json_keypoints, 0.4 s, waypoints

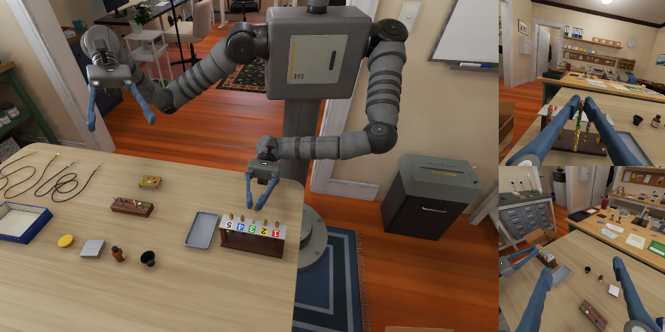R 421 -537 335, 80 36 -49, 51 -83 22, 124. L 524 -211 136, 97 -23 2, -23 -97 1, 8. Camera 980 -221 692, -74 0 -68, 1 100 -1
{"right": {"points": [325.9, -579.6, 394.1, 384.9, -476.9, 319.7, 457.8, -597.1, 350.8]}, "left": {"points": [407.5, -183.6, 133.5, 521.1, -224.8, 136.3, 527.5, -197.3, 136.1]}}

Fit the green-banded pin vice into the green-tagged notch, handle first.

{"right": {"points": [325.8, -579.8, 394.1, 384.8, -477.0, 319.7, 457.8, -597.2, 350.8]}, "left": {"points": [426.3, -186.6, 115.1, 540.7, -221.5, 128.9, 545.0, -202.0, 128.4]}}
